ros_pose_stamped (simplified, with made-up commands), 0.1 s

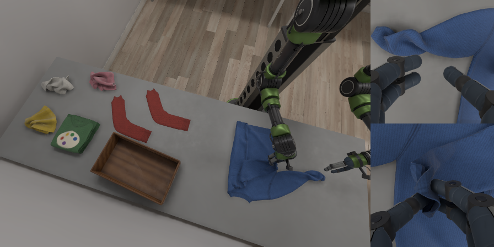R 484 -207 882, 22 -9 -97, -7 -99 8, 0, tips 0 -9 145, 12 6 147, -12 5 147. L 550 49 932, 20 -37 -91, -6 -93 37, 25, tips 0 22 146, 12 -20 147, -12 -21 147. Base. Camera 563 -704 1835, -34 4 -94, 9 100 1
right_pose: {position: {x: 0.4841, y: -0.2074, z: 0.8824}, orientation: {x: 0.992, y: -0.029, z: 0.111, w: 0.045}}
right_gripper: {position: 0.0000}
right_thumb: {thumb_x: 0.0000, thumb_y: -0.0092, thumb_z: 0.1450}
right_index: {index_x: 0.0115, index_y: 0.0055, index_z: 0.1474}
right_middle: {middle_x: -0.0115, middle_y: 0.0055, middle_z: 0.1470}
left_pose: {position: {x: 0.5496, y: 0.0488, z: 0.9322}, orientation: {x: 0.976, y: -0.012, z: 0.105, w: 0.189}}
left_gripper: {position: 0.0255}
left_thumb: {thumb_x: 0.0000, thumb_y: 0.0220, thumb_z: 0.1457}
left_index: {index_x: 0.0115, index_y: -0.0205, index_z: 0.1466}
left_middle: {middle_x: -0.0115, middle_y: -0.0206, middle_z: 0.1468}
base: {forward: 0.0000, left: 0.0000, turn_left: 0.000}

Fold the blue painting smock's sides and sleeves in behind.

right_pose: {position: {x: 0.4901, y: -0.1838, z: 0.8736}, orientation: {x: 0.993, y: -0.012, z: 0.107, w: 0.039}}
right_thumb: {thumb_x: 0.0000, thumb_y: 0.0169, thumb_z: 0.1294}
right_index: {index_x: 0.0115, index_y: -0.0170, index_z: 0.1346}
right_middle: {middle_x: -0.0115, middle_y: -0.0159, middle_z: 0.1353}
left_pose: {position: {x: 0.5497, y: 0.0488, z: 0.9321}, orientation: {x: 0.976, y: -0.012, z: 0.105, w: 0.189}}
left_gripper: {position: 0.0258}
left_thumb: {thumb_x: 0.0000, thumb_y: 0.0223, thumb_z: 0.1458}
left_index: {index_x: 0.0115, index_y: -0.0206, index_z: 0.1466}
left_middle: {middle_x: -0.0115, middle_y: -0.0205, middle_z: 0.1470}
base: {forward: 0.0001, left: 0.0001, turn_left: 0.000}
